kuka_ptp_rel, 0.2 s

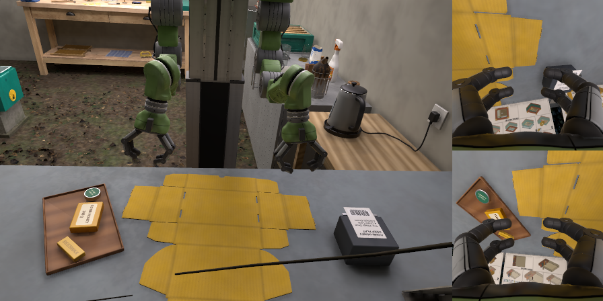R joints -3 -2 68 53 36 -133 -37, 591 -224 153, 24 -20 -95, 13 98 -17, 46, tips 18 -31 130, 18 31 131, -18 31 131, -18 -31 131. L joints -2 10 56 54 37 -130 -49, 630 219 152, 27 15 -95, 4 98 17, 46, tips 18 31 131, 18 -31 131, -18 -31 131, -18 31 131. Torso joints 734. Base. Camera 1347 -79 674, -84 9 -54, 7 100 6

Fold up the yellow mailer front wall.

R: PTP_REL {A1 0.03, A2 3.08, A3 -3.77, A4 -0.99, A5 -3.29, A6 3.39, A7 -1.86}
R: GRIP(51.5)
R: SET_thumb({thumb_x 0.0, thumb_y -3.1, thumb_z 3.1})
R: SET_index({index_x 0.0, index_y 2.5, index_z 3.2})
R: SET_middle({middle_x 0.0, middle_y 2.5, middle_z 3.2})
R: SET_ring({ring_x 0.0, ring_y -2.5, ring_z 3.2})
L: PTP_REL {A1 -0.25, A2 2.96, A3 -3.71, A4 -1.25, A5 -3.49, A6 3.74, A7 -1.76}
L: GRIP(51.5)
L: SET_thumb({thumb_x 0.0, thumb_y 2.1, thumb_z 1.5})
L: SET_index({index_x 0.0, index_y -2.9, index_z 2.7})
L: SET_middle({middle_x 0.0, middle_y -2.9, middle_z 2.7})
L: SET_ring({ring_x 0.0, ring_y 3.0, ring_z 2.7})
